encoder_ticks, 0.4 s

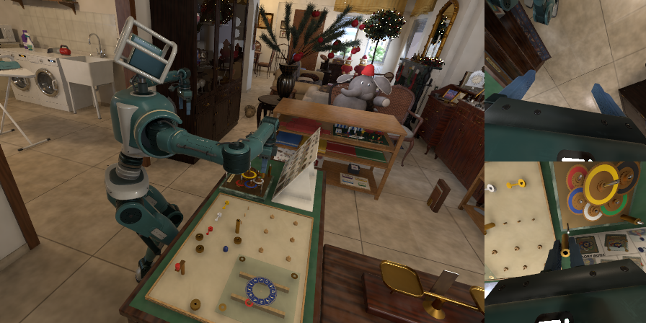R joints 94 60 -89 100 -87 94 -100, 464 -306 168, 0 0 -100, 64 77 0, 15. L joints 140 88 -117 128 -74 107 -133, 300 360 242, -1 0 -100, -9 100 0, 110. Torso joints 366. Base. Camera -107 -1097 714, 44 76 -47, 89 -46 9
3115,2726,1039,3190,1053,3119,915,15,3638,3046,720,3504,1210,3265,538,110,366,0,0,2048

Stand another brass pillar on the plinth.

3100,2713,1035,3180,1040,3100,917,0,3638,3047,720,3504,1210,3265,537,110,366,0,0,2048
